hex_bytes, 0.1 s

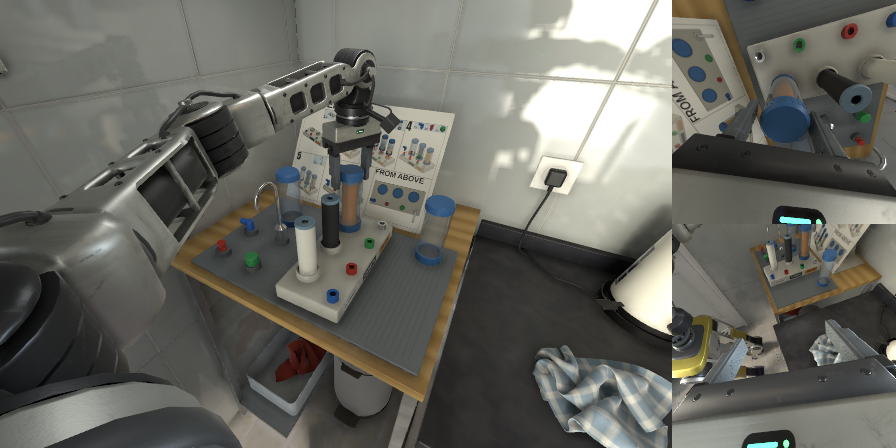R 371 131 51, -58 59 56, 65 -7 76, 110. L 31 278 564, 0 100 0, -81 0 -58, 68. Base. Head 41 35. Camera 1308, 0 58 82, 100 0 0

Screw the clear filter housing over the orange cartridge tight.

8008008008008008000008008008008097F8560616800800800800800
